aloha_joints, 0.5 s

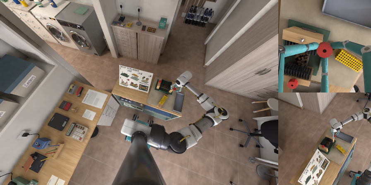R joints 79 48 -92 104 80 -82 -110, 581 -232 175, 1 0 -100, -97 23 -1, 30, tips 0 -21 198, 19 11 199, -18 10 199. Torso joints 506. Base. Camera 30 11 1185, 34 13 -93, 34 -94 0
[1.381, 0.837, -1.602, 1.808, 1.389, -1.426, -1.924, 0.17, 0.000, -0.021, 0.198, 0.019, 0.011, 0.199, -0.018, 0.010, 0.199, 0.506, 0.000, 0.000, 0.000]

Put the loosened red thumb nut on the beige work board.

[1.230, 0.995, -1.610, 2.046, 1.248, -1.369, -0.766, 0.08, 0.000, -0.002, 0.192, -0.007, -0.004, 0.189, 0.008, -0.006, 0.188, 0.507, 0.000, 0.000, 0.000]
